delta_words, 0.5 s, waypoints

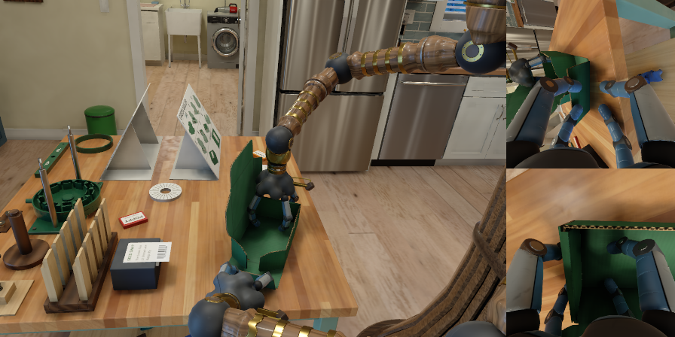R 101 727 1010, 0 100 1, -87 1 -50, 91, tips 0 -55 179, 55 -1 178, 0 56 179, -55 0 179. L 21 709 672, 24 56 80, 57 59 -58, 54, tips 0 37 179, 37 0 179, 0 -37 179, -36 0 179. Base. Camera 748, 2 48 88, 100 -5 0

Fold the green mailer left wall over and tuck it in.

R right 4 down 17 away 2 tipaway 2 tipright 1 close 2t500500500i512501503m499497502r502502499 L right 14 down 6 away 50 tipnear 3 tipleft 1 close 1t500500500i501500500m500500500r500500500 B500500500
